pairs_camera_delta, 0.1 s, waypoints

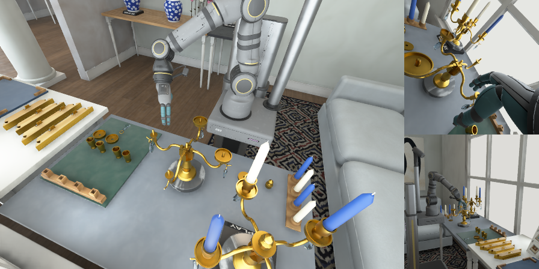R -126 -69 687, -7 71 70, 4 70 -71, 66, tips 13 0 105, 20 78 105, 6 78 105. Base. Camera 656, 7 -71 -70

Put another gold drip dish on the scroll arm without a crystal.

position x=-90 y=-10 z=+40 rotation rx=-1.1 ry=+12.3 rz=+11.9 grip=-1 thumb thumb_x=+0 thumb_y=-1 thumb_z=+0 index index_x=+1 index_y=+0 index_z=+0 middle middle_x=+0 middle_y=+0 middle_z=+0 | base forward=+0 left=+0 turn_left=+0.0
